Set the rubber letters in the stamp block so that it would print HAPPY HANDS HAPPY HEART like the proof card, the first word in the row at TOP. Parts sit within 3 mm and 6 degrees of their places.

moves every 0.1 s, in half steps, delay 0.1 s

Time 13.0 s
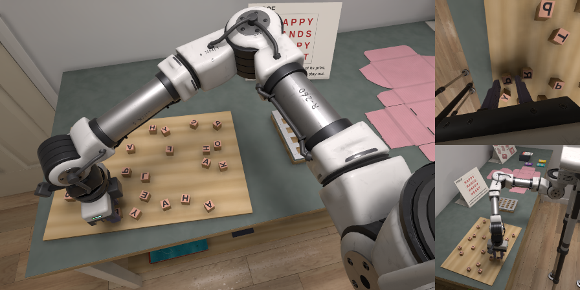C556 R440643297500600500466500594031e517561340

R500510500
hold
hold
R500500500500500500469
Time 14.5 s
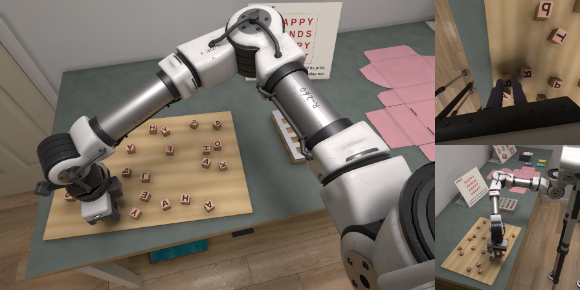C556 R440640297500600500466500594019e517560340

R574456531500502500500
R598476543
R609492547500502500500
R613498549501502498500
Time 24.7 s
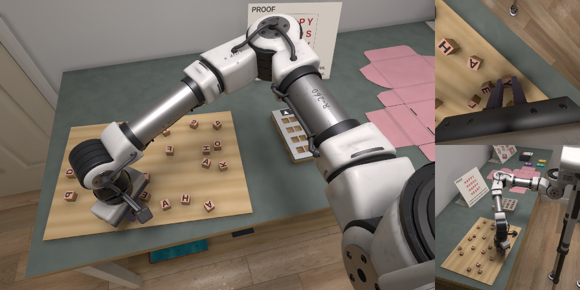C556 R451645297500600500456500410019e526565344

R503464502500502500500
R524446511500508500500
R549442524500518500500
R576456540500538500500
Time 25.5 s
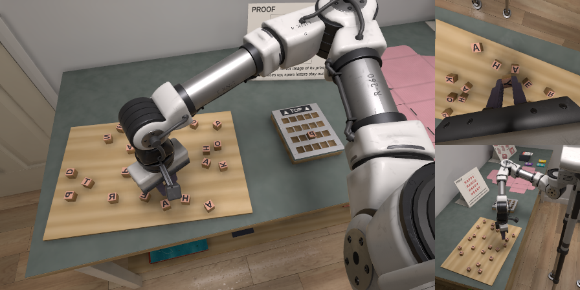C556 R474632309499600500421499439019e552556347

R613500556501580498500
R611500555499580497500
R611500555498580499500e634494448
R611502555498580499500
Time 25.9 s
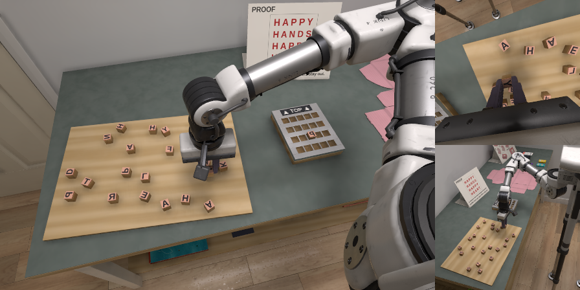C556 R498632321500600500400500493019e581552341

R613502556501578498500
R612500558501578498500
R610500557501580498500
R610500557498580499500
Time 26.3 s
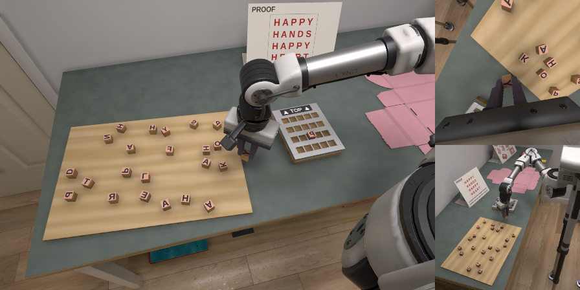C556 R521632333499600500413499549019e607551327

R611500555498578499500
R610502554501578498500
R602504552501574498500
R583508544501558498500
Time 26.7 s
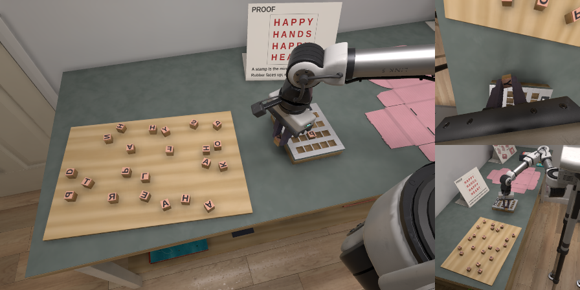C556 R544633345500600500453500588019e623549310

R564510533500538500500
R537512519500520500500
R517512507
R503508502
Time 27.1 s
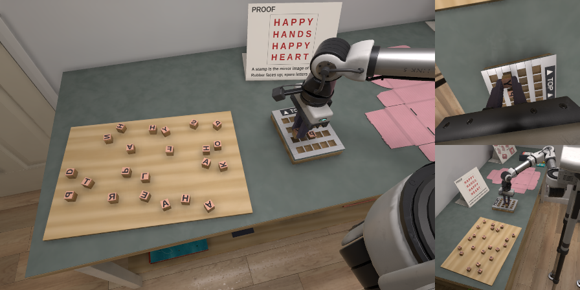C556 R556635351499600500476500597019e628550302

hold
hold
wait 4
R500506500501500498500
R500510500
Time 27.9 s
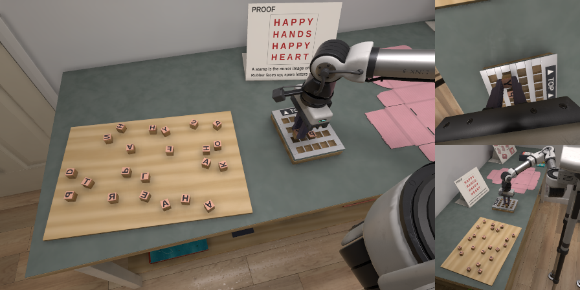C556 R556635351500600500476500597019e628550302

R498514499
R498514499502500501500
R500512500
R500512500
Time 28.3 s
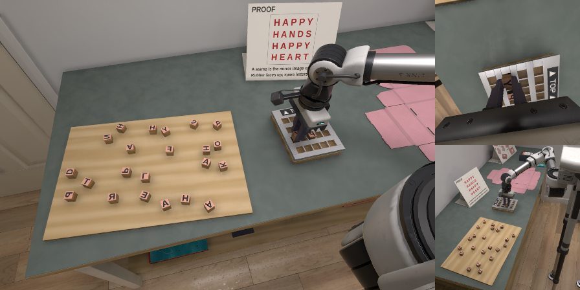C556 R556638351500600501476500597019e628551303

R500512500
R500512500
R500512500
R500510500
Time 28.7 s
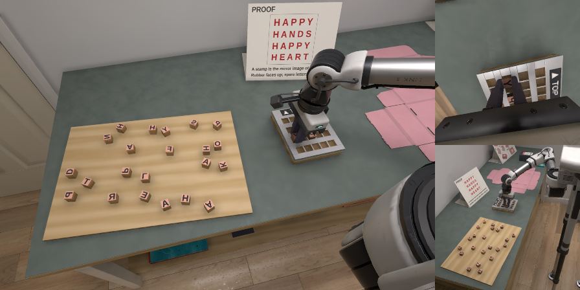C556 R556640351500600501476499597019e628552303

hold
hold
R500502500500500500510
R500502500500500500507
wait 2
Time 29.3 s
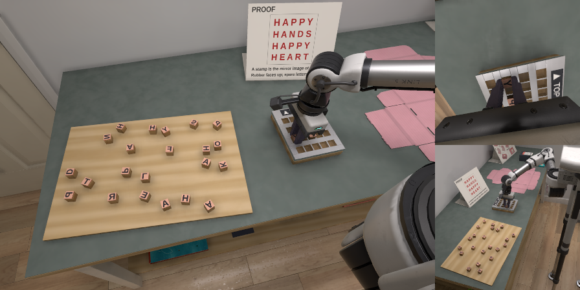C556 R556642351500600501476499597019e628553303

hold
hold
hold
hold
R500482500
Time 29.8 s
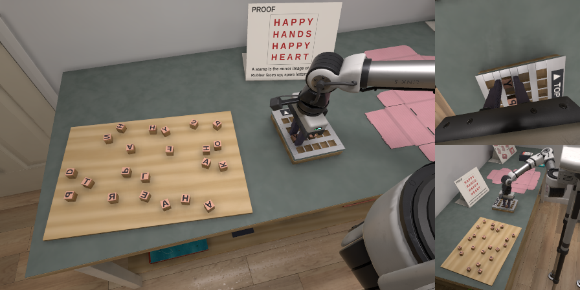C556 R556642351500600501476499597026e628553303

R496466500500500500505
R469460489
R435466476
R406478466498502499500
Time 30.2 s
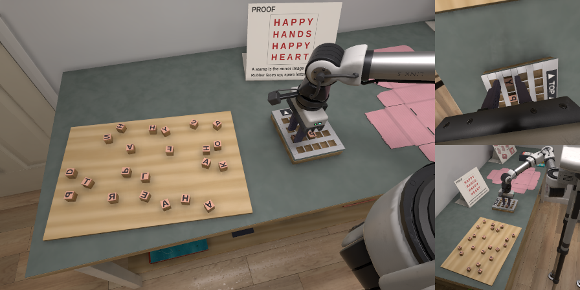C556 R552635350500600501476499597031e627550304

R392490463e444502576
R384498461
R383500458500502500500
R385500459500504500500
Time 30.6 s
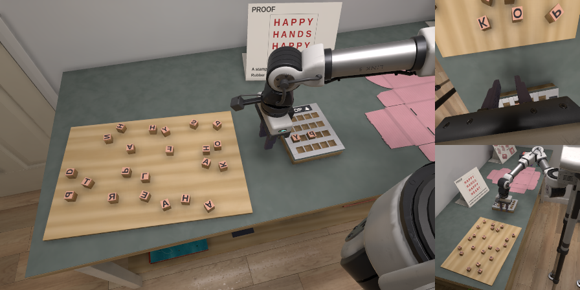C556 R529633341501600501477499597031e616549318

R385500459499504502500
R385500459
R385500459499502502500
R384500461500502500500
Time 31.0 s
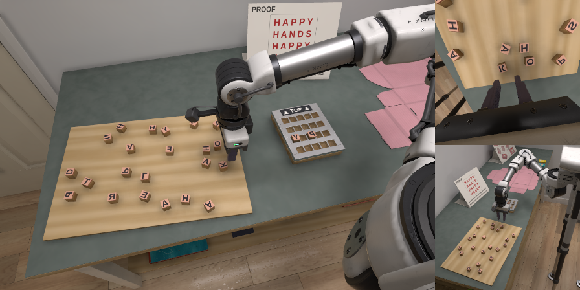C556 R505633333500600500479500598031e596550334

R384500461500504500500
R384500461
R385500459499502502500
R385500459499502502500
